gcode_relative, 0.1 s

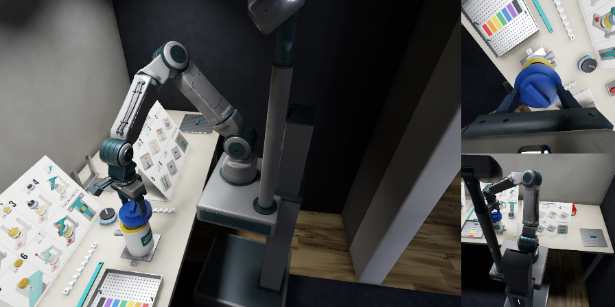R 327 348 202, 0 -1 -100, 95 -30 0, 75. Base. Camera -132 837 879, 21 -77 -61, -96 -28 1

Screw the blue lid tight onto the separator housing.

G91 G1 X0.0 Y0.9 Z-2.6 A0.0 B0.0 C0.0 S65.1
